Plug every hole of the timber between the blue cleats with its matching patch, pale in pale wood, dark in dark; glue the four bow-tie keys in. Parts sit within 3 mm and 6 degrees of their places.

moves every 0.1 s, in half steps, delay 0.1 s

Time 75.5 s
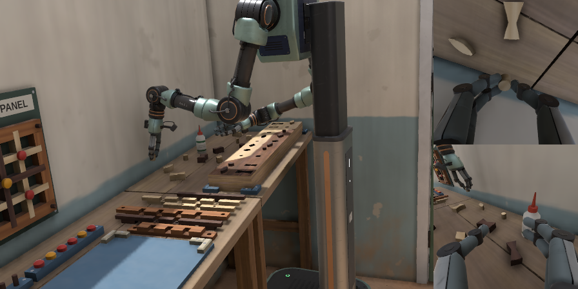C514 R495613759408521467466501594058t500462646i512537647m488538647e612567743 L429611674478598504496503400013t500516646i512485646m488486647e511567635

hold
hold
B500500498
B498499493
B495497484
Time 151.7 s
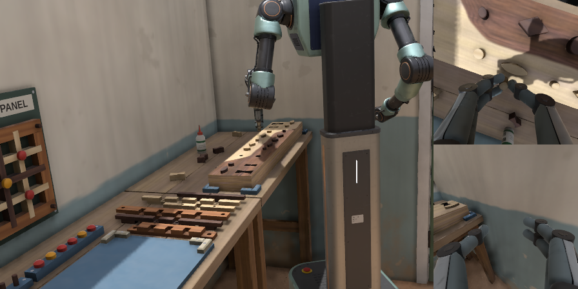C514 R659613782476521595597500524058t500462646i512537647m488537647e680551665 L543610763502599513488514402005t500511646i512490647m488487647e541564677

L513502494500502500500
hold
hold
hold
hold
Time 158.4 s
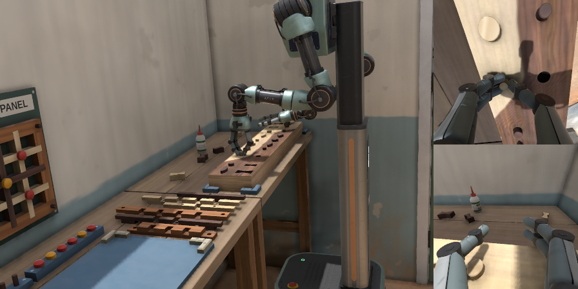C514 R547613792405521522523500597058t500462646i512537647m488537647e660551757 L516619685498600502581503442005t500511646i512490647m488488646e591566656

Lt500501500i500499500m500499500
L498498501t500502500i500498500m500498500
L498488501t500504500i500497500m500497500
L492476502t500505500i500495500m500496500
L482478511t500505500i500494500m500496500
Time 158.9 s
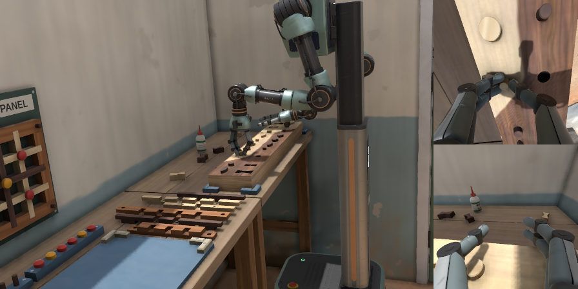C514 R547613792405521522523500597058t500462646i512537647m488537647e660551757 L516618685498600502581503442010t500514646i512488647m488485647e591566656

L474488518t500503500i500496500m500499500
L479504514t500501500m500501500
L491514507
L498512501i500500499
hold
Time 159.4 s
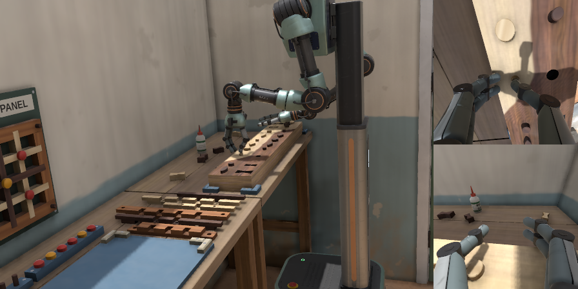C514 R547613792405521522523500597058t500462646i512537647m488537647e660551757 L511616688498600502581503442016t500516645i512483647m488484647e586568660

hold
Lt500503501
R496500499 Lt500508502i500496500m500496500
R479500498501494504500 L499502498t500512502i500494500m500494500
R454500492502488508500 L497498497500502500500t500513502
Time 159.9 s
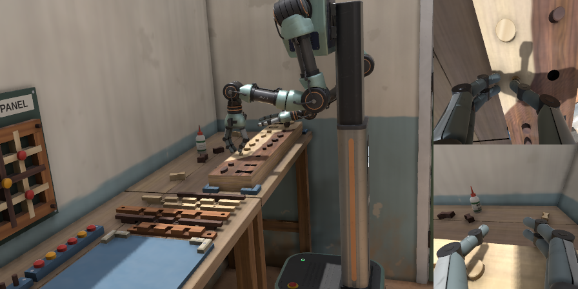C514 R547613792405521522523500597058t500462646i512537647m488537647e660551757 L511616688497600502581503442016t500516644i512482646m488483647e586568660

R415500486503478512500 L490494492500508500500t500513502
R386500479504470513500 L478490489500516500500t500509501
R370500474503462512500 L463488485500526500500t500501500
R367502468502458508500 L452492482498534499500t500496499
R371508467502456501500 L442504479498540499500t500494499
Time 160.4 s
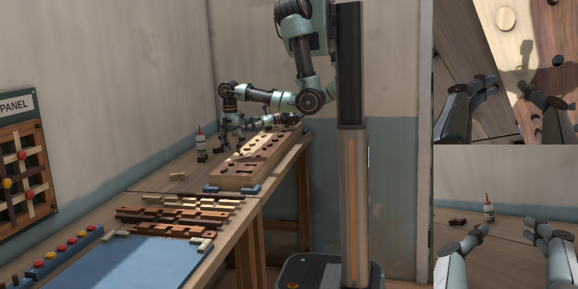C514 R521613786401510499498499600058t500462646i512537647m488537647e643562762 L505614685498600502572503431034t500529646i512478646m488478647e580569655

R370512465503454495500 L440516477498544499500
R381520466503454487500 L446522478498540499500
R393524472502456483500 L456522483498534499500
R422522480502466483500 L470518488500522500500
R449514489503478487500 L483512492500514500500
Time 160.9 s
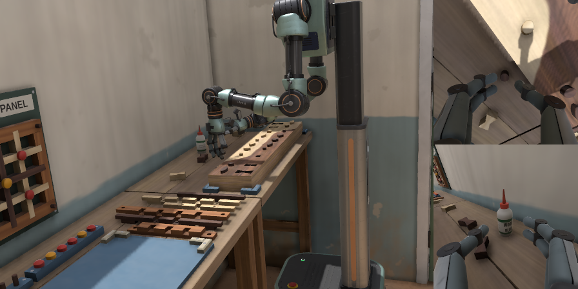C514 R490618777409517461461499592058t500462646i512537647m488537647e612570773 L492619681500600500545500411029t500524645i512478646m488478647e565569649

R479506493502488493500 L496504495
R495498497
hold
hold
hold
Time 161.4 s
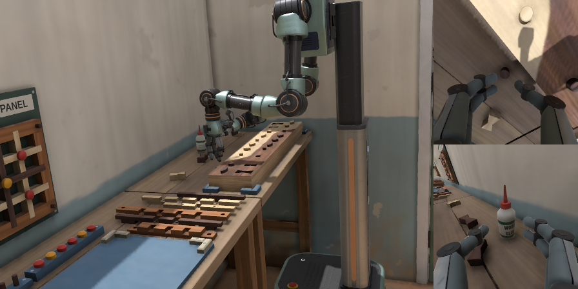C514 R485619776413521455454500589058t500462646i512537647m488537647e602570777 L490620680500600500542500409029t500524645i512478646m488478647e563569648

hold
hold
R501498498 L502498499
hold
hold
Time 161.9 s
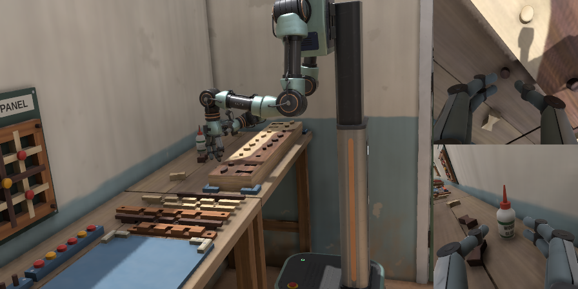C514 R485619776413521455454500589058t500462646i512537647m488537647e602570777 L490620680500600500542500409029t500524645i512478646m488478647e563569648

hold
R485506492 L502518499500502500500
R469514484 L504536499
R456518477500502500500 L504546501
R454520477 L504542501t500496500i500504500m500505500
R458518476 L504532499t500495500i500505500
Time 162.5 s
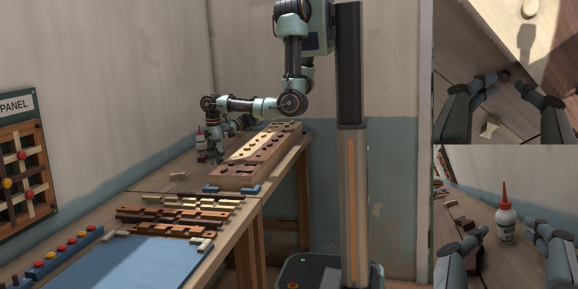C514 R478622772413521456455500589058t500462646i512537647m488537647e592568776 L491627680501600500541500409029t500524645i512478646m488478647e564569649

R466516480t500504500i500496500m500496500 L504520499m500505500
R477510486t500505500i500495500m500495500 L502508499t500495500i500505500m500505500
R485506492t500505500i500495500m500495500 Lt500495500i500505500m500505500
Rt500506500i500495500m500495500 Lt500495500i500505500m500505500
Rt500506500i500495500m500495500 L504496499t500501500i500499500m500506500
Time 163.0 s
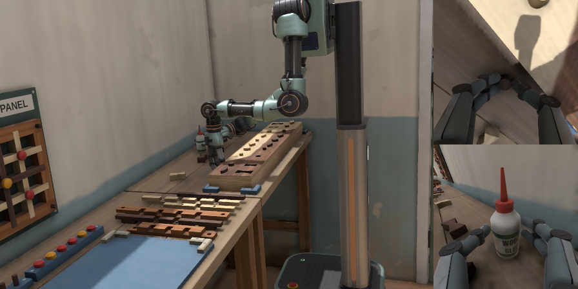C514 R471626769413521456455500589050t500466646i512533647m488534647e584566776 L491631680501600500541500409016t500517645i512484647m488485647e564569650

Rt500506500i500495500m500495500 L504490501t500497499i500502499m500503499
Rt500506500i500495500m500495500 L508480500t500494497i500505498m500504498
Rt500506500i500494500m500495500 L516460498t500494498i500503499m500502498
Rt500501500i500494500m500500499 L526440497501500498500i500503499
Rt500504498i500498499m500498499 L538424496503500495500m500503499
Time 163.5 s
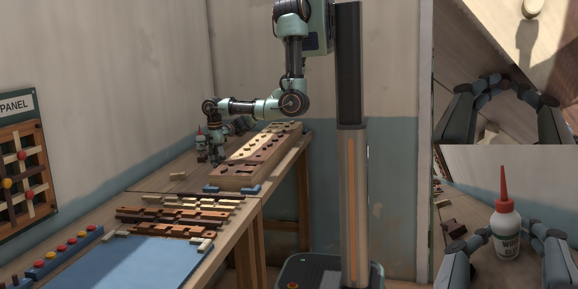C514 R471626769413521456455500589038t500473646i512527647m488528647e583565777 L492627679500600500541500409014t500516645i512485646m488486647e565569649

R502496499t500507498i500497499m500495499 L550418492503500495500i500504499m500504499
R502486499t500508498 L564422491503500495500t500495499
R504474501502500501500i500496499 L574436490502500493500t500494498i500505499m500505498
R519458507513502503500 L578462489504500491500
R533448514526502505500t500505499m500494499 L580484488504500491500
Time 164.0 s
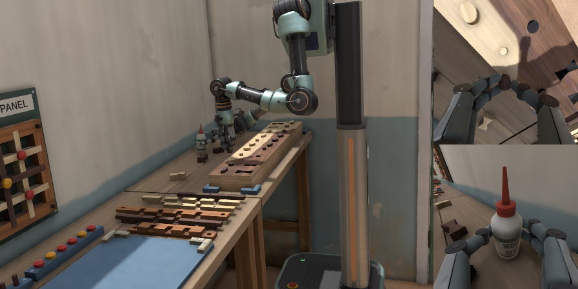C514 R471624769413521456455499589036t500475646i512527647m488529647e585566776 L505609678504600502541500409014t500516646i512484647m488486647e572567640

R547446520541502505500i500496499 L574500490504500491500
R559450527556502507500 L566510492504500493500
R572456534566502507500 L554514493502500493500
R582452540578500505500 L540514495
R591448545588498505500 L529510498501500498500
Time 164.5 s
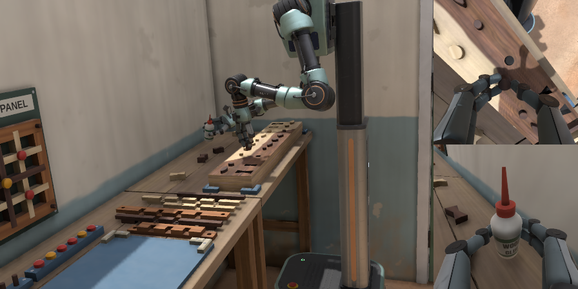C514 R484612775411533468457463582036t500475646i512526647m488528647e607570767 L523609675511599505541500409013t500516645i512485647m488486647e584562632

R596450546592494502500 L514506498
R598456546593494497500 L506502498
R598466548596492494500
R596480546593490491500
R596492546592490487500
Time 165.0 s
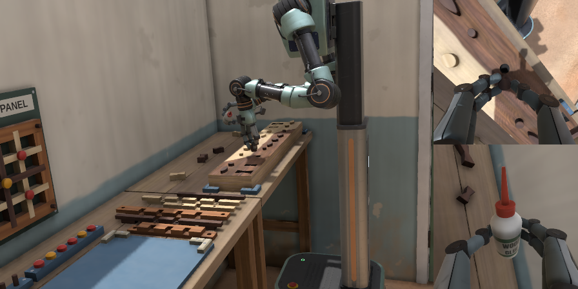C514 R508602787412548498453416528036t500474646i512526646m488528647e632566757 L527610675512599506541500409013t500516645i512485647m488486647e587561631

R598496548593490483500
R596498546592490479500
R593500545589490476500
R579502536575492477500
R562502531559494480500
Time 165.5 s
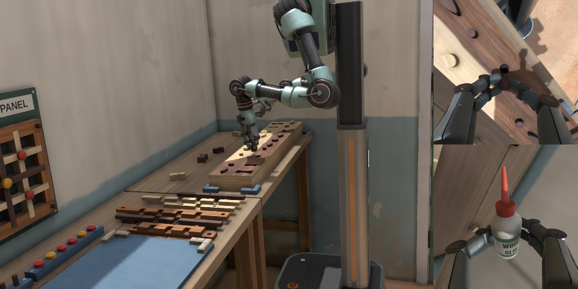C514 R533600800419550531441432456036t500474646i512526646m488528647e652555751 L527610675512599506541500409013t500516645i512485647m488486647e587561631

R556502528552496479500
R553502527550498480500
R550500524547498481500
R548500522542498480500
R546500523540498481500
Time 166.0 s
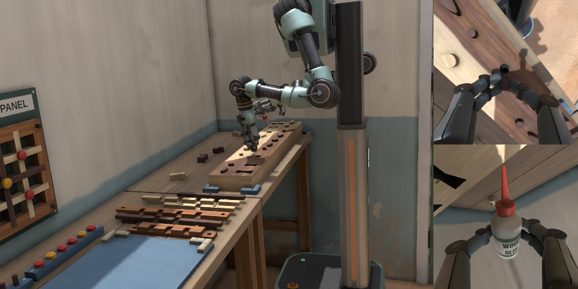C514 R548601808426544550435470430036t500474646i512526646m488528647e660548749 L527610675512599506541500409013t500516645i512485647m488486647e587561631

R539498520537498484500
R531498516529498486500
R519500509516500491500
hold
hold
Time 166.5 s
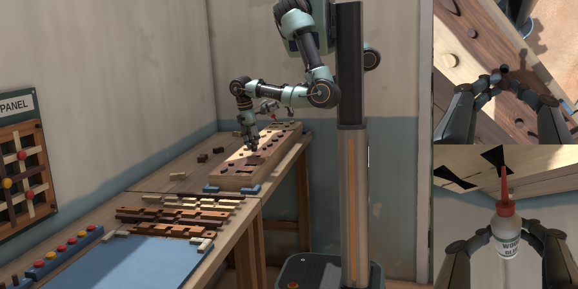C514 R557601812430539560434499425036t500474646i512526647m488528647e665544750 L527610675512599506541500409013t500516645i512485647m488486647e587561631

hold
hold
L517512508
L531524516502500501500
L527524513
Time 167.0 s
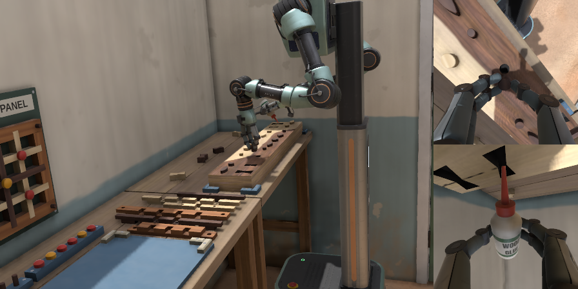C514 R557601812431539561434500425036t500474646i512526647m488528647e664544749 L529612676513599506541501409013t500516645i512485647m488486647e592561635

L510516506
R500498500 L500512500
L498512499
L498508499
L496504499
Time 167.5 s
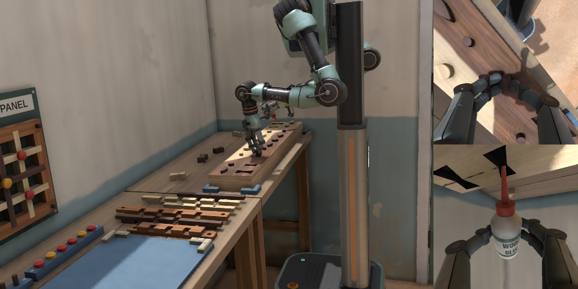C514 R557601812431539561434500425036t500474646i512526647m488528647e664544749 L531616677512599507541502409013t500516645i512485647m488486647e595561637

L496502499499500504500
L498502499496500509500
L502504501492500517500
L507506502491500519500
L507506502494500514500i500506498m500503499
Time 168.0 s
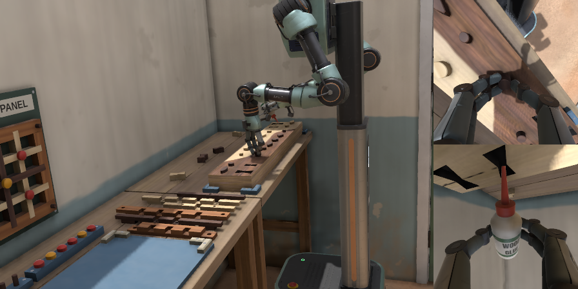C514 R557601812431539561434500425036t500474646i512526647m488528647e664544749 L530617677506600505541502409013t500516645i512484647m488487646e599560641

L504508501
hold
hold
hold
hold
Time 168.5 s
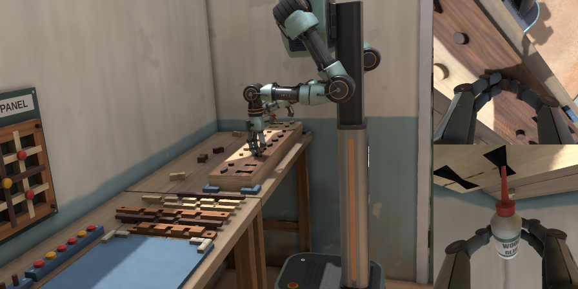C514 R557601812431539561434500425036t500474646i512526647m488528647e664544749 L531619677500600502541502409013t500516645i512485647m488486646e605559646

R495512505504500501500 L500502500t500496499i500504499
R490526509 Lt500499500i500501500m500501500
R490534509504498501500 L500500500t500501500i500499500m500499500
R493532506502498501500 L500496500t500502500i500498500m500498500
R499528502 L501486502t500504500i500497500m500496500
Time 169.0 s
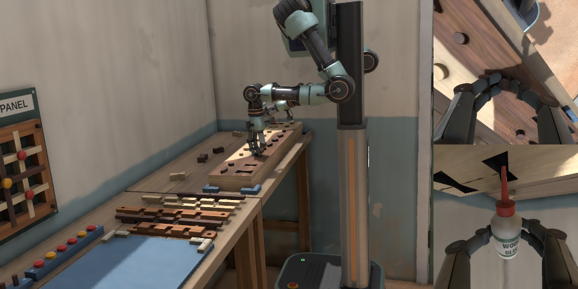C514 R556605814430537562434501425036t500474646i512526647m488528647e662547751 L531619677500600502541502409014t500516645i512484647m488486647e605559646

R500518500 L498476507i500497500
R498510501 L491478521
R495504504 L484490533m500498500
R489500507 L489506528
R486498510 L495514512i500500499
